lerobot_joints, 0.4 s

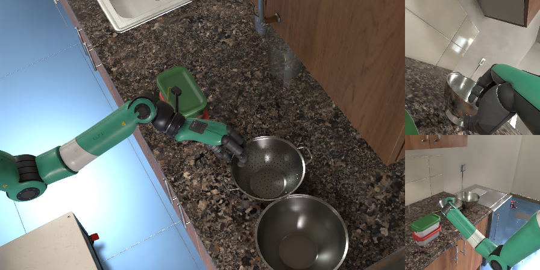R joints 6 18 95 -49 -63 49, 752 -226 95, 32 -42 -85, 51 -67 53, 30, tips 22 33 153, 30 84 154, 6 83 154. Camera 442 -855 1385, 18 48 -86, 88 -47 -8
{"j1.pos": 6.3, "j2.pos": 17.7, "j3.pos": 95.0, "j4.pos": -49.5, "j5.pos": -62.7, "j6.pos": 48.7, "grip.pos": 25, "thumb_x.pos": 21.6, "thumb_y.pos": 32.9, "thumb_z.pos": 153.4, "index_x.pos": 29.6, "index_y.pos": 83.6, "index_z.pos": 154.4, "middle_x.pos": 6.1, "middle_y.pos": 83.0, "middle_z.pos": 154.2}

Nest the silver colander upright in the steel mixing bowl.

{"j1.pos": 6.3, "j2.pos": 17.7, "j3.pos": 95.1, "j4.pos": -49.5, "j5.pos": -62.8, "j6.pos": 48.7, "grip.pos": 15, "thumb_x.pos": 21.7, "thumb_y.pos": 40.1, "thumb_z.pos": 153.4, "index_x.pos": 29.6, "index_y.pos": 76.9, "index_z.pos": 154.4, "middle_x.pos": 6.1, "middle_y.pos": 76.3, "middle_z.pos": 154.2}
